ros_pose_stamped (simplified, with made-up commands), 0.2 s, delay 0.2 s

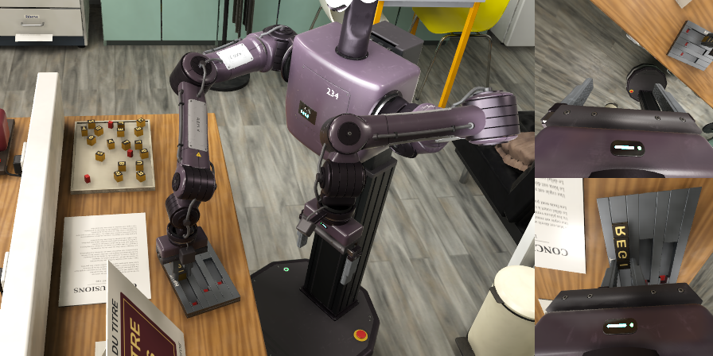R 553 4 852, 0 0 -100, -96 27 0, 21. L 457 334 1126, 0 0 -100, 0 -100 0, 110. Base. Camera 1175 827 2029, -56 -52 -64, -74 67 10
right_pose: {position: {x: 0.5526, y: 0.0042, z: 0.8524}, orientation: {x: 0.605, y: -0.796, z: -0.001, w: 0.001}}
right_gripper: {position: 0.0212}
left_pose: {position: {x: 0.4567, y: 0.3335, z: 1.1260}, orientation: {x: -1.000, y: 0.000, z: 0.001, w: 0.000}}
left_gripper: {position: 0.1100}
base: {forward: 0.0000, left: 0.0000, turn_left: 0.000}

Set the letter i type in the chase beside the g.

right_pose: {position: {x: 0.5529, y: 0.0034, z: 0.8505}, orientation: {x: 0.606, y: -0.796, z: -0.001, w: 0.001}}
right_gripper: {position: 0.0332}
left_pose: {position: {x: 0.4566, y: 0.3333, z: 1.1262}, orientation: {x: -1.000, y: 0.000, z: 0.001, w: 0.000}}
base: {forward: -0.0001, left: 0.0002, turn_left: 0.000}
